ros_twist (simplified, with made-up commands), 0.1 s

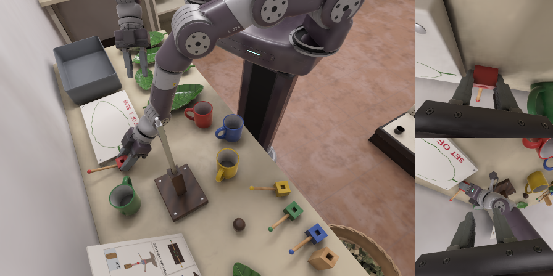R 367 -206 236, 50 50 -71, -70 71 1, 35. L 562 -134 22, 66 -26 -70, 37 93 0, 37. Base. Camera 644 333 694, -42 -38 -82, -65 76 -2

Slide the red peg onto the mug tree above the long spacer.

right_twist: {linear: {x: 0.000, y: 0.000, z: 0.000}, angular: {x: 0.00, y: 0.00, z: 0.00}}
right_gripper: {position: 0.035}
left_twist: {linear: {x: 0.004, y: 0.000, z: 0.030}, angular: {x: 0.00, y: 0.00, z: 0.00}}
left_gripper: {position: 0.027}
cmd_vel: {linear: {x: 0.000, y: 0.000}, angular: {z: 0.00}}
